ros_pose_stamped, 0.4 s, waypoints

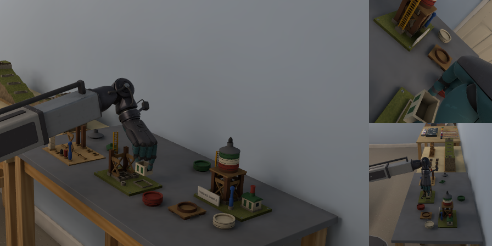R 689 -137 74, 1 1 -100, -6 -100 -1, 20, tips 15 17 122, 15 71 123, 7 32 70, -8 29 65, -17 31 57. Base. Camera -386 -1318 678, 69 66 -28, 70 -71 5
pose: {position: {x: 0.6887, y: -0.1371, z: 0.0736}, orientation: {x: -0.999, y: 0.032, z: -0.004, w: 0.004}}
gripper: {position: 0.0197}
thumb: {thumb_x: 0.0151, thumb_y: 0.0168, thumb_z: 0.1217}
index: {index_x: 0.0152, index_y: 0.0705, index_z: 0.1227}
middle: {middle_x: 0.0068, middle_y: 0.0324, middle_z: 0.0696}
ring: {ring_x: -0.0079, ring_y: 0.0287, ring_z: 0.0651}
little: {little_x: -0.0167, little_y: 0.0311, little_z: 0.0566}
base: {forward: 0.0000, left: 0.0000, turn_left: 0.000}

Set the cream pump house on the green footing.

pose: {position: {x: 0.6815, y: -0.1409, z: 0.0540}, orientation: {x: -0.999, y: 0.054, z: 0.000, w: 0.004}}
gripper: {position: 0.0044}
thumb: {thumb_x: 0.0162, thumb_y: 0.0327, thumb_z: 0.1186}
index: {index_x: 0.0175, index_y: 0.0560, index_z: 0.1199}
middle: {middle_x: 0.0067, middle_y: 0.0320, middle_z: 0.0703}
ring: {ring_x: -0.0081, ring_y: 0.0290, ring_z: 0.0639}
little: {little_x: -0.0162, little_y: 0.0310, little_z: 0.0577}
base: {forward: 0.0001, left: -0.0002, turn_left: 0.000}
